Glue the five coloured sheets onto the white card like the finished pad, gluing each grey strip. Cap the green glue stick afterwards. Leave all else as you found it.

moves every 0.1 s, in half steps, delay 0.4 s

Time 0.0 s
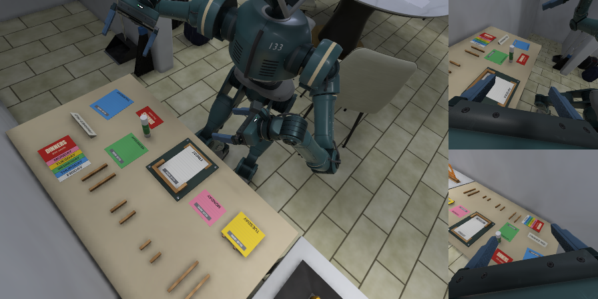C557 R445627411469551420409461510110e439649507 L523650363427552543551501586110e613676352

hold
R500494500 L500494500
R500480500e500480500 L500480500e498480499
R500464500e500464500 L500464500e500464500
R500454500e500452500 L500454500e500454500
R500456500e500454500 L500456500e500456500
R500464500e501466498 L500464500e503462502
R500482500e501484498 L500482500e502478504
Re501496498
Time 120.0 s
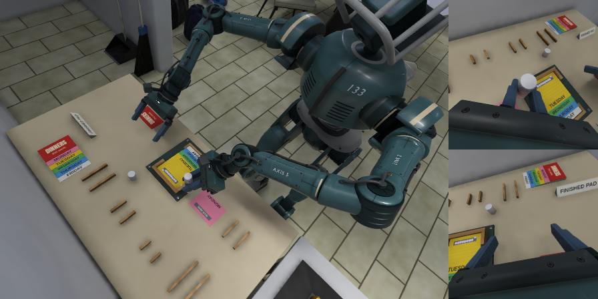C557 R458685375449567446427500569110e512634474 L498676322430570490491505600022e596611290

R503500499 L503500499
R511500490 L512498492500498500500
R524500476 L527494483499494502500
R543500458 L550488470501490503500
R559500441499500502500 L572484460503488503500
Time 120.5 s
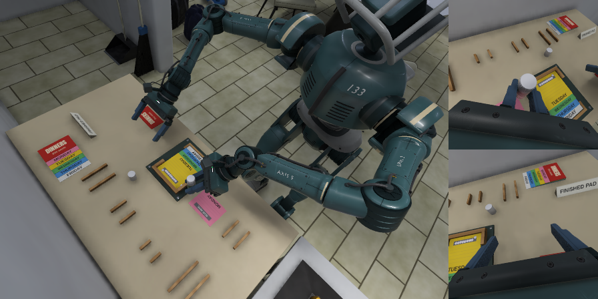C557 R458685375449567446427500569110e512634474 L499676321430571490491505599022e597611288

R567500431e483518449 L584484452503486503500
R572500427e482516442 L587484451501486503500
R572500427 L590482450502486501500
R573502427 L590482450504484502500
R573502427 L587482451503484503500
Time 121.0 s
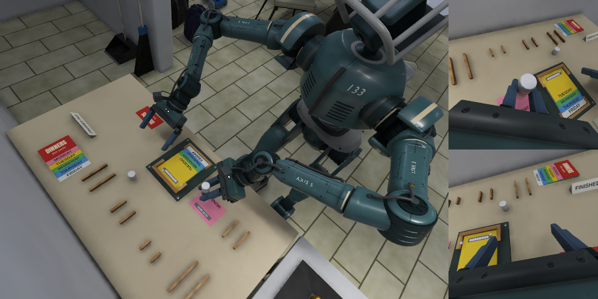C557 R469685364449567446427500569110e510637469 L512673314429569486484504599022e606609282

R571500427 L582484453501486503500
R571500427 L564488463502490501500
R572500427 L546492474502492501500
R571502428 L523496486
R573502429 L509498495
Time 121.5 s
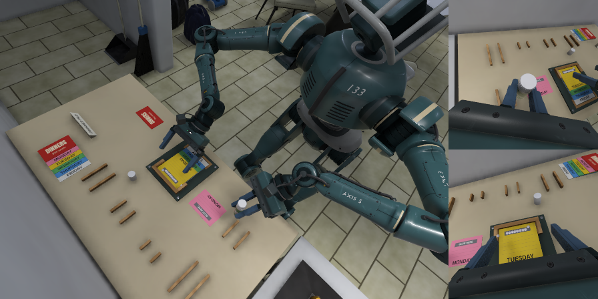C557 R488685345449567446427500569110e506642452 L536668300430568477470501595022e630608272

R568504434
R561508440
R548516449
R539520460
R526518474
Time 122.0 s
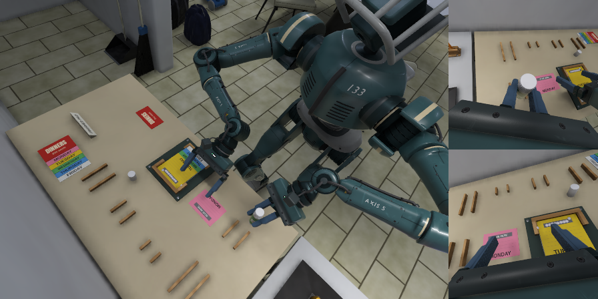C557 R508685326449567446427500569110e507648428 L544666296431567475466500594022e643609270

R515514485
hold
hold
R500500500
hold
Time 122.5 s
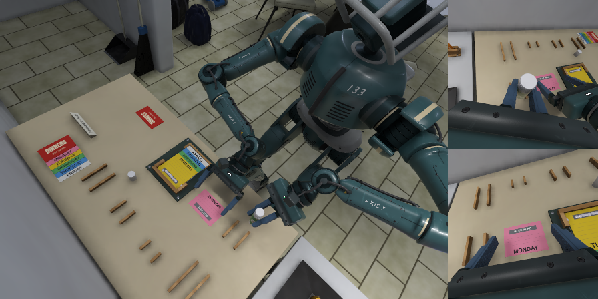C557 R519690315449567446427500569110e513652413 L544666296431567475466500594022e643609270

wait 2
R500504500
R498510499
R498520499
R499524497
R501524498498502499500
R500522500
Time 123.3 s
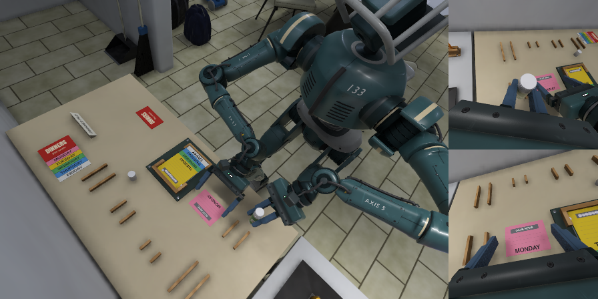C557 R519690314449567446427500569110e514652412 L544666296431567475466500594022e643609270

R500518500
R500514500
R500510500
R500506500
hold
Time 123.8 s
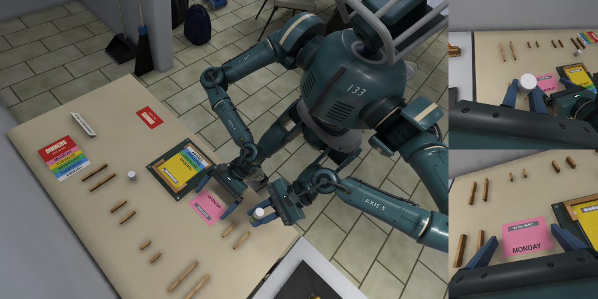C557 R519696314449567446428501569110e515655412 L544666296431567475466500594022e643609270

R500506500503500499500
R500506500503500499497
hold
R499506502502500501497
hold
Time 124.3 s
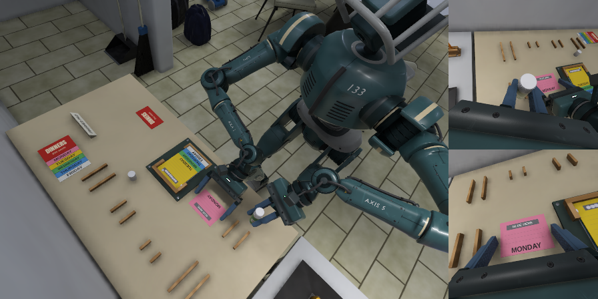C557 R519698314449566445428501569110e515656412 L544666296430567475466500594022e643609270

R499506502503500499497
hold
hold
hold
R499498502
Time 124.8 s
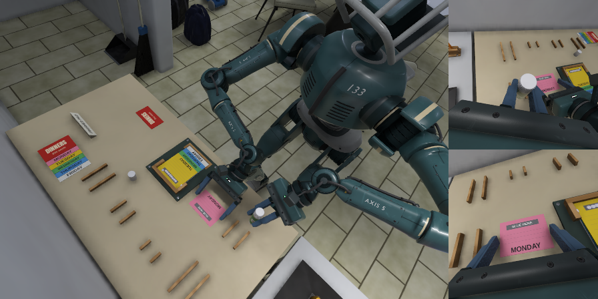C557 R519698314449566445428501569105e515656412 L544666296431567475466500594022e643609270

R497488501
R494470504
R491456511 L500500500
R481452524
R468458538
R453470552
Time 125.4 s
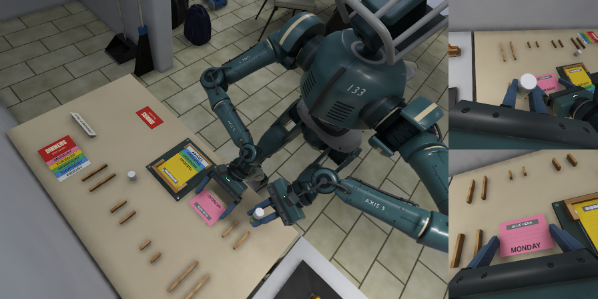C557 R519696314449567446428501569104e515655412 L544667296431567475466500594022e643609270

R446482564498500499500
R442492568
R441500570
R443508565
R451514557
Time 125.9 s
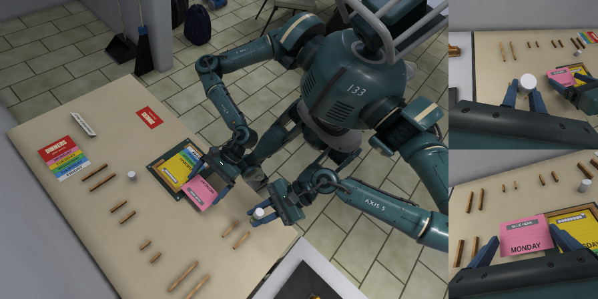C557 R510686324449567446428501569104e509650421 L544667296430567475466500594022e643609270

R463520545
R472524534
R481522522499500502500
R487516514
R494508508
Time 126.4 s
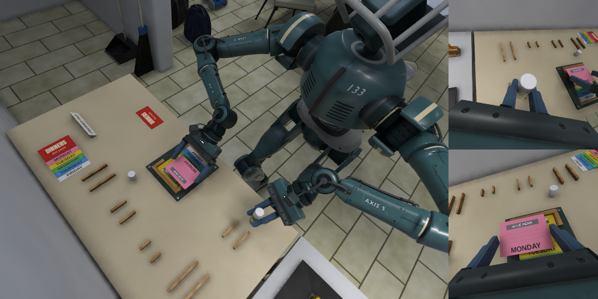C557 R496687341449567446428501569104e506646443 L544667296431567475466500594022e643609270

hold
hold
hold
hold
R497500497
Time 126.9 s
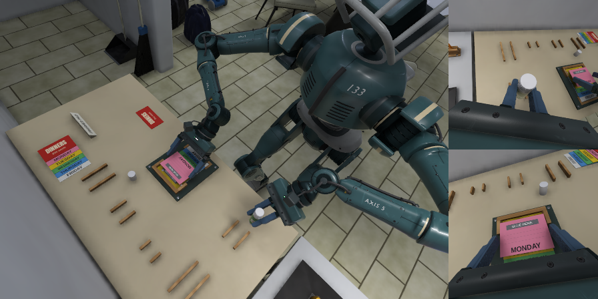C557 R492691345449566445428501569104e507647449 L544667296431567475466500594022e643609270

R494502493501498498500
R492504492
R491506492
R492510492502500501500
R495512496
R496512498
R498510499
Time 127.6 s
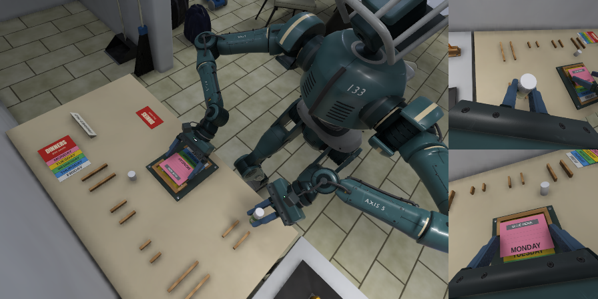C557 R491692344450567445427501568104e507647449 L544667296431567475466500594022e643609270

R498506499
hold
R500502500
hold
hold
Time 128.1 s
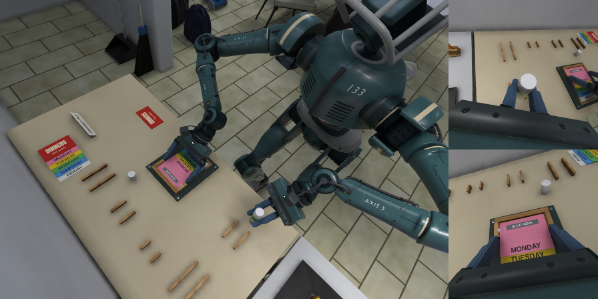C557 R490695343450567446427501568104e507648447 L544667296431567475466500594022e643609270

R500502500500500500506
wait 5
R500492500 L485502509
R498480504 L469506521500504500500
R491468516501500498500 L446510538500506500500e429492513
R485460530 L428514549500508500500
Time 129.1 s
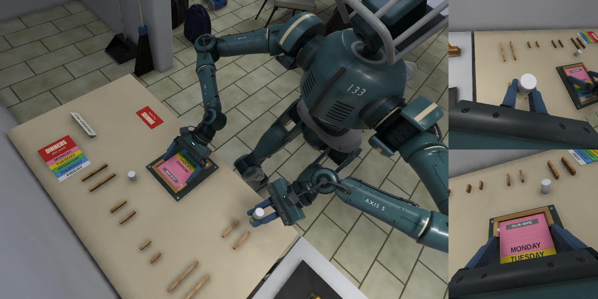C557 R490695343450567446427501568110e507648447 L544667296431567475466500594022e643609270

R472464553501500498500 L415516559500510500500
R462472573503500497500 L412516562500512500500
R455486587503502497500 L411516564499512502500
R454494595503502497500 L409516563499510502500
R452500599504500495500 L408516565500510500500
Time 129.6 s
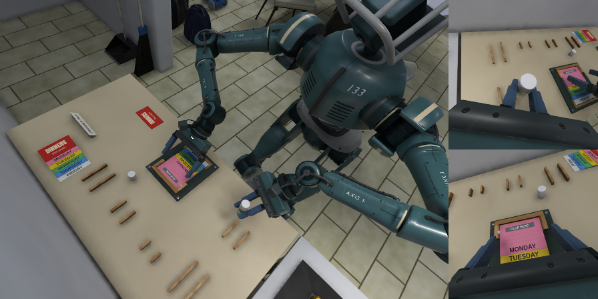C557 R488689346450568446427501568110e506644451 L533669303430567477470500595022e629608273

R450500598504500495500 L408516565500512500500
R450502600503500497500 L409516563501512503500
R452504599503500497500 L410516561501510503500
R455506592503500497500 L412516562500510500500
R460510581503500497500 L417518560500510500500
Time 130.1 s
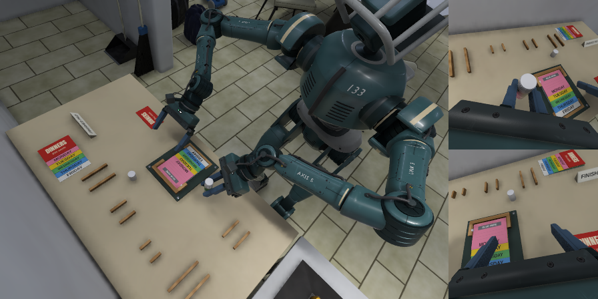C557 R478685367451570448428500569110e511636472 L511673318428567483478501598022e603611284

R469518565503500497500 L429520552499508502500
R476522549 L443518541499506502500
R484518532 L463516525
R490512518 L481510514
R498504505 L493506506
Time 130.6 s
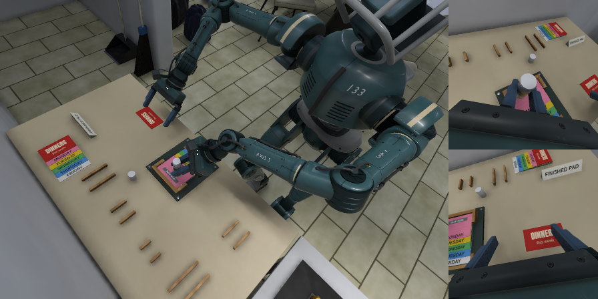C557 R463686394453573450427500569110e520629488 L485678337427568492489500599022e585618301

hold
R500500500
hold
hold
R497506501 L500502500499500497500
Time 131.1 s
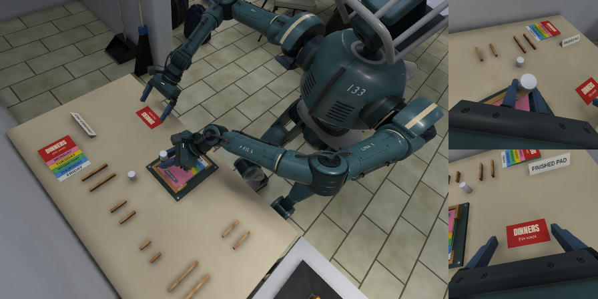C557 R459690402454574451428500569110e522628491 L476682344426567493491500600022e578622311

R497512501500502500500 L499506502497500497500
R497520503 L497512503495500496500
R495526502 L497518503494500493500e489498521
R495528502499500502500 L498522504494500493500
R499524502 L498520504
R500518500 L500520500
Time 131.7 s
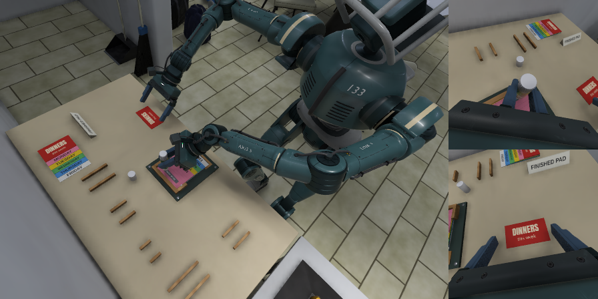C557 R459692402453574451428500569110e522629491 L476683344427568493491502600022e578622312

R500512500 L501514498
R500508500 L504510495
L508512492
L515512487
R500504500503500499497 L519512482
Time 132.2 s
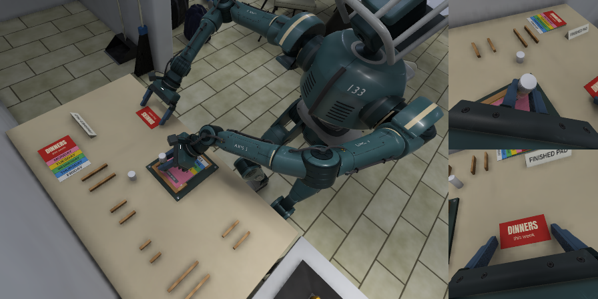C557 R458698402453573451428500570110e521630489 L475688344429570490492505600022e576624316

L520512480
R499504502502500501497 L518512479
L518512479
R499504502502500501497 L520512480
L520512478
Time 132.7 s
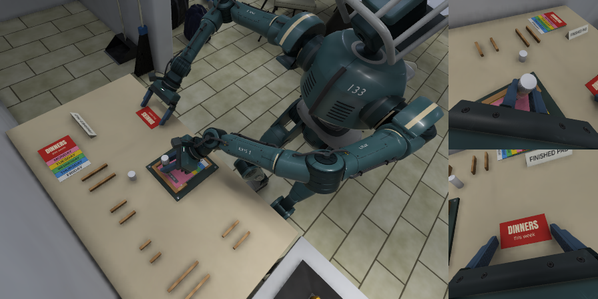C557 R459698402453573451428501570107e521631489 L478688342428569491492505600022e578623312

L520512478
L519512478
L518512479
L516510483
L515506487
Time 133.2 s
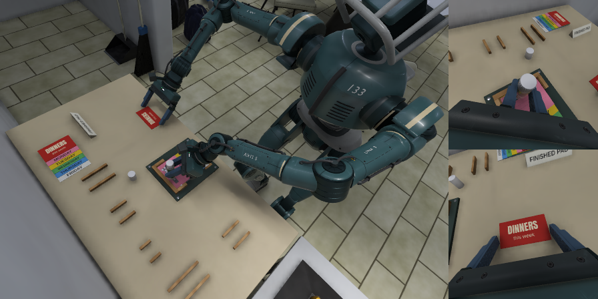C557 R459698402453573451428501570104e521631489 L482688338428569491492505600022e581622307

L508496491
L505482493
L505470493
L513466486
L527468473
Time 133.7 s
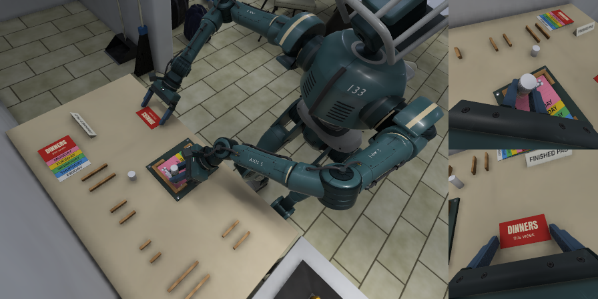C557 R459698402453573451428501570104e521631489 L486688334429570491492505600022e584621302

L538472462
L543476456
L543478456
L533484464
L521490477
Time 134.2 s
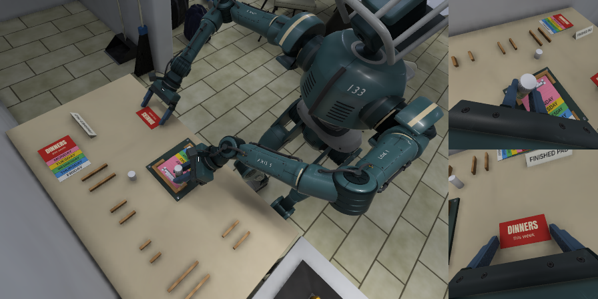C557 R459698402453573451428501570104e521631490 L490680330429570490492505600022e587616298

L511498490
L503500497
hold
hold
hold
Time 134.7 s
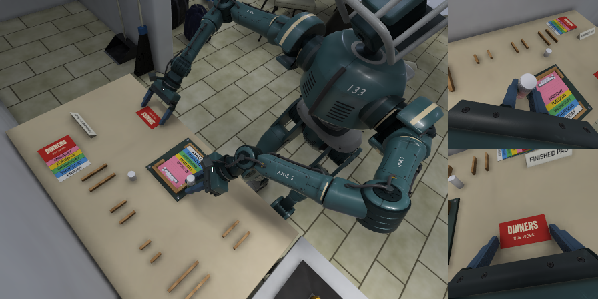C557 R459698402453573451428501570104e521631490 L499675321429570490491505600022e597611288

R499496502 L506500492500494500500
R500486500 L514500484501488503500
R502468495 L525500472502480505500e517502486
R508456486 L536502463504474506500e523502482
R516452468 L536502463504472506500
R526456450e484492482 L530502467505476504500
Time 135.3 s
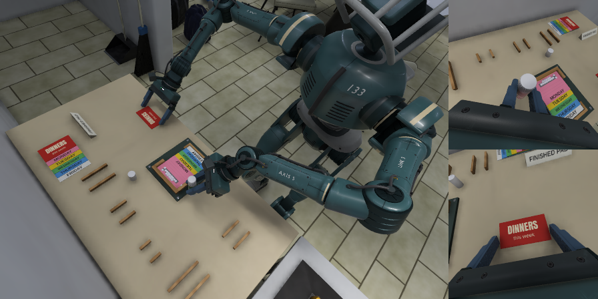C557 R458698402453573451428500570104e521631490 L500676320430570488489505599022e598611288

R536470433e476500470 L519502478503484503500
R543484421 L509502489
R548496416499500497500 L503502497500498500500
R547498412 L502500501
R550500411500498500497
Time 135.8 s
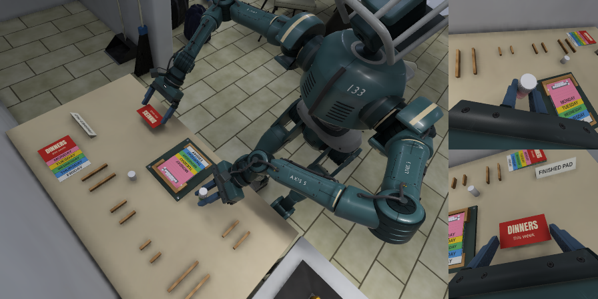C557 R463687394453573451428500570104e520629489 L508676311430567476467500595022e603612283

R551502409
R550502411
R547502413498500499500
R543506421
R539512430
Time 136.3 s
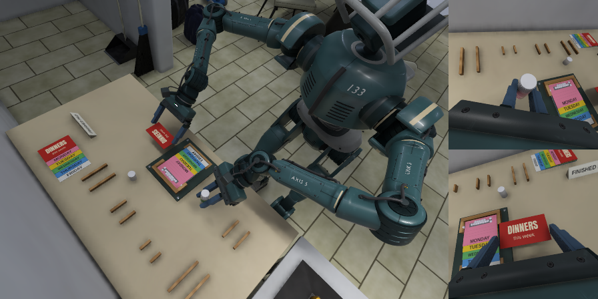C557 R476685371454574451428500569104e512634475 L509676310430567474466500594022e604613283

R531522444
R525526458
R516522474
R509516484
R504508491
